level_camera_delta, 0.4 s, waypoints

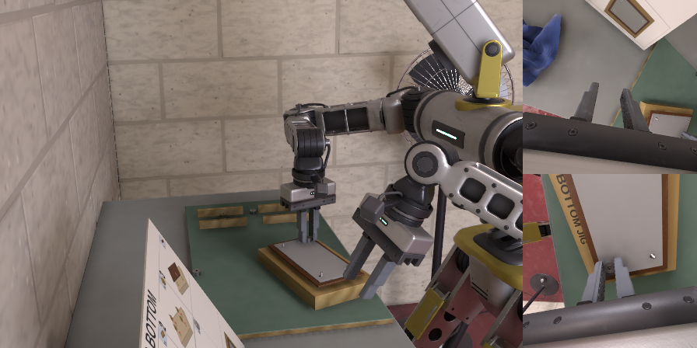R 93 519 1167, 0 100 0, -90 0 -44, 15. L 140 420 776, -42 90 8, -44 -28 86, 33. Base. Camera 585, 0 31 95, 100 2 0

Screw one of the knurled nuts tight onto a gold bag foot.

R500500499500536500485 L500500500 B500500500
